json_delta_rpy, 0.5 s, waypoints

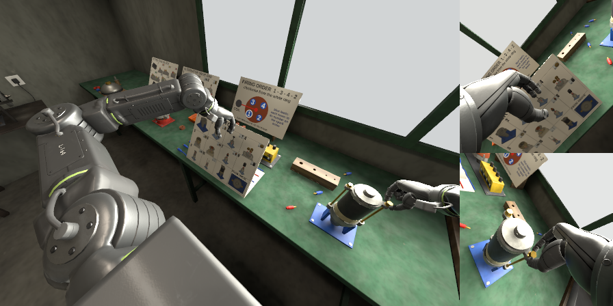R 579 -171 245, 0 0 -100, 89 46 0, 6, tips 13 26 104, 13 53 105, 5 37 62, -8 33 56, -18 33 50. L 454 357 317, 0 0 -100, -98 17 0, 33, tips 12 -16 105, 20 -62 105, 5 -63 106, -8 -34 55, -18 -33 50. Base. Camera 116 53 663, 55 45 -70, 64 -77 0

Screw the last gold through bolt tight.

{"right": {"position": {"x": -0.8, "y": -0.2, "z": 0.2}, "rotation": {"roll": 0.0, "pitch": 0.1, "yaw": -4.0}, "grip": 0.00, "thumb": {"thumb_x": 2.2, "thumb_y": 23.7, "thumb_z": -9.0}, "index": {"index_x": 4.2, "index_y": -25.3, "index_z": -9.9}, "middle": {"middle_x": 0.0, "middle_y": 0.2, "middle_z": -3.6}, "ring": {"ring_x": 0.0, "ring_y": 0.0, "ring_z": -3.3}, "little": {"little_x": 0.9, "little_y": 0.0, "little_z": -2.9}}, "left": {"position": {"x": 0.1, "y": 0.1, "z": 0.0}, "rotation": {"roll": 0.0, "pitch": -0.3, "yaw": -0.5}, "grip": 0.42, "thumb": {"thumb_x": -0.1, "thumb_y": 0.0, "thumb_z": 0.0}, "index": {"index_x": 0.0, "index_y": 0.1, "index_z": 0.0}, "ring": {"ring_x": 0.0, "ring_y": 0.3, "ring_z": -0.6}, "little": {"little_x": 0.1, "little_y": 0.0, "little_z": 0.1}}, "base": {"forward": 0.1, "left": 0.1, "turn_left": 0.0}}
